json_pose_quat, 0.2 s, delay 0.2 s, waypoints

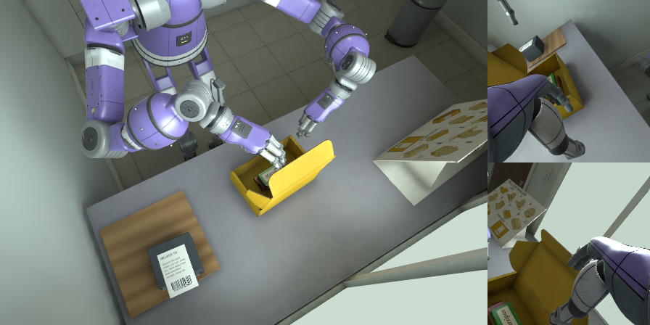R 542 2 253, 25 25 -93, 78 52 35, 81, tips 15 -1 124, 21 94 125, 5 95 125, -12 95 122. L 460 242 105, -1 6 -100, -15 99 6, 67, tips 15 -8 124, 21 -75 126, 2 -105 126, -13 -86 122. Base. Camera 806 -220 935, -35 22 -91, 48 88 3
{"right": {"position": [0.542, 0.002, 0.253], "rotation": [0.055, 0.457, 0.871, 0.172], "gripper": 0.081, "thumb": [0.015, -0.001, 0.124], "index": [0.021, 0.094, 0.125], "middle": [0.005, 0.095, 0.125], "ring": [-0.012, 0.095, 0.122]}, "left": {"position": [0.460, 0.242, 0.105], "rotation": [0.001, 0.075, -0.997, -0.031], "gripper": 0.067, "thumb": [0.015, -0.008, 0.124], "index": [0.021, -0.075, 0.126], "middle": [0.002, -0.105, 0.126], "ring": [-0.013, -0.086, 0.122]}, "base": [0.000, 0.000, 0.000]}

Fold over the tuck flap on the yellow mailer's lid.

{"right": {"position": [0.568, -0.038, 0.255], "rotation": [-0.015, 0.294, 0.928, 0.229], "gripper": 0.080, "thumb": [0.015, 0.000, 0.124], "middle": [0.004, 0.094, 0.125], "ring": [-0.012, 0.095, 0.121]}, "left": {"position": [0.488, 0.262, 0.126], "rotation": [-0.035, 0.215, -0.974, 0.062], "gripper": 0.063, "index": [0.021, -0.085, 0.126], "middle": [0.004, -0.086, 0.125], "ring": [-0.012, -0.085, 0.121]}}
